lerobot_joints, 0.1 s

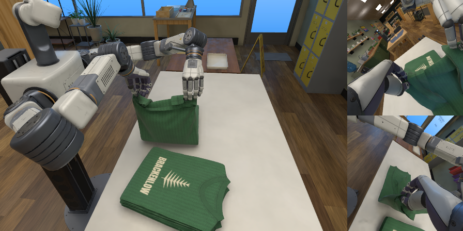R joints 114 43 -84 124 -73 64 -162, 383 -32 296, -1 -2 -100, 37 93 -2, 0, tips 15 45 122, 21 59 126, 4 57 124, -12 53 122, -28 55 109. L joints 93 15 -68 65 -64 77 136, 586 -52 297, -1 -18 -98, 10 98 -18, 1, tips 16 -41 123, 20 -58 126, 5 -57 125, -13 -52 122, -28 -53 109. Torso joints 650. Base. Camera 577 -725 711, -6 80 -60, 100 5 -3
{"right_j1.pos": 114.1, "right_j2.pos": 43.1, "right_j3.pos": -84.0, "right_j4.pos": 124.1, "right_j5.pos": -73.1, "right_j6.pos": 63.7, "right_j7.pos": -162.4, "right_grip.pos": 0, "right_thumb_x.pos": 15.3, "right_thumb_y.pos": 45.0, "right_thumb_z.pos": 122.0, "right_index_x.pos": 21.2, "right_index_y.pos": 58.6, "right_index_z.pos": 125.7, "right_middle_x.pos": 4.0, "right_middle_y.pos": 57.5, "right_middle_z.pos": 124.1, "right_ring_x.pos": -12.3, "right_ring_y.pos": 53.3, "right_ring_z.pos": 121.8, "right_little_x.pos": -27.8, "right_little_y.pos": 55.5, "right_little_z.pos": 109.1, "left_j1.pos": 92.9, "left_j2.pos": 15.1, "left_j3.pos": -68.2, "left_j4.pos": 64.8, "left_j5.pos": -64.0, "left_j6.pos": 77.1, "left_j7.pos": 135.9, "left_grip.pos": 1, "left_thumb_x.pos": 15.6, "left_thumb_y.pos": -41.2, "left_thumb_z.pos": 123.0, "left_index_x.pos": 20.4, "left_index_y.pos": -57.8, "left_index_z.pos": 125.8, "left_middle_x.pos": 4.5, "left_middle_y.pos": -56.8, "left_middle_z.pos": 125.0, "left_ring_x.pos": -12.6, "left_ring_y.pos": -52.4, "left_ring_z.pos": 122.4, "left_little_x.pos": -27.7, "left_little_y.pos": -53.1, "left_little_z.pos": 109.4, "t1.pos": 649.9, "forward.pos": 0.0, "left.pos": 0.0, "turn_left.pos": 0.0}

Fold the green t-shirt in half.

{"right_j1.pos": 113.7, "right_j2.pos": 37.8, "right_j3.pos": -85.1, "right_j4.pos": 121.8, "right_j5.pos": -74.8, "right_j6.pos": 62.3, "right_j7.pos": -160.5, "right_grip.pos": 0, "right_thumb_x.pos": 18.0, "right_thumb_y.pos": 62.6, "right_thumb_z.pos": 113.7, "right_index_x.pos": 20.1, "right_index_y.pos": 43.8, "right_index_z.pos": 119.7, "right_middle_x.pos": 4.3, "right_middle_y.pos": 52.9, "right_middle_z.pos": 122.0, "right_ring_x.pos": -12.3, "right_ring_y.pos": 53.7, "right_ring_z.pos": 121.8, "right_little_x.pos": -27.8, "right_little_y.pos": 56.0, "right_little_z.pos": 109.1, "left_j1.pos": 92.1, "left_j2.pos": 18.2, "left_j3.pos": -67.9, "left_j4.pos": 65.9, "left_j5.pos": -63.4, "left_j6.pos": 78.7, "left_j7.pos": 134.4, "left_grip.pos": 0, "left_thumb_x.pos": 17.7, "left_thumb_y.pos": -61.8, "left_thumb_z.pos": 113.8, "left_index_x.pos": 20.2, "left_index_y.pos": -42.3, "left_index_z.pos": 119.6, "left_middle_x.pos": 4.4, "left_middle_y.pos": -50.9, "left_middle_z.pos": 122.4, "left_ring_x.pos": -12.3, "left_ring_y.pos": -51.4, "left_ring_z.pos": 121.7, "left_little_x.pos": -27.6, "left_little_y.pos": -53.1, "left_little_z.pos": 109.4, "t1.pos": 650.1, "forward.pos": 0.0, "left.pos": 0.1, "turn_left.pos": 0.0}
